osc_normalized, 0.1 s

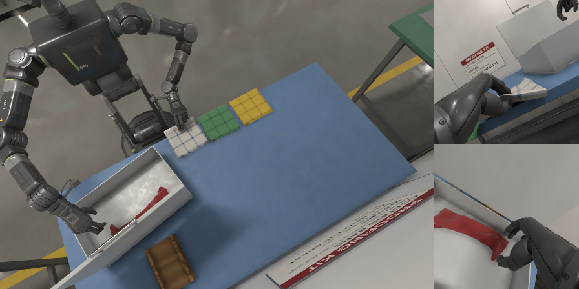R 668 -261 1033, -3 14 -99, 98 19 0, 48, tips 15 16 124, 23 78 125, 6 78 125, -10 40 66, -21 39 59. L 387 210 873, 68 -17 -71, -72 0 -69, 0, tips 16 -42 123, 24 -56 125, 6 -56 124, -10 -43 57, -22 -41 52. Base. Camera 1014 163 2019, -36 13 -92, 49 87 -6

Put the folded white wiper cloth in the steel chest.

[0.000, 0.000, 0.000, 0.000, 0.000, 0.000, 0.00, 0.000, 0.000, 0.000, 0.000, 0.000, 0.000, 0.000, 0.000, 0.000, 0.000, 0.000, 0.000, 0.000, 0.000, 0.000, 0.020, 0.002, 0.041, 0.003, 0.022, 0.002, 1.00, 0.005, -0.007, -0.007, -0.002, 0.000, -0.006, 0.000, 0.000, 0.000, 0.000, 0.000, 0.000, -0.002, -0.007, -0.005, 0.000, 0.000, 0.000]
